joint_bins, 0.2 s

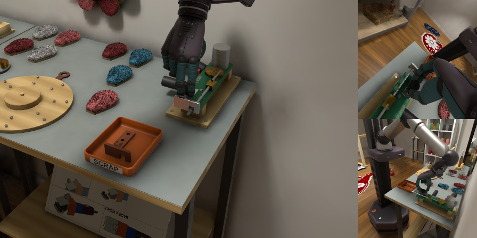R joints 0 67 -5 50 -10 97 155, 599 -81 80, 0 1 -100, -92 -39 0, 22, tips 16 27 125, 24 63 126, 6 65 125, -10 43 56, -22 42 51. Torso joints 713. Base. Camera 24 -483 519, 64 48 -60, 62 -79 4

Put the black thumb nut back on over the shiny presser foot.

115 107 127 171 93 80 80 81 128 126 128 128 132 128 128 131 128 128 127 130 128 127 129 128 128 128 128
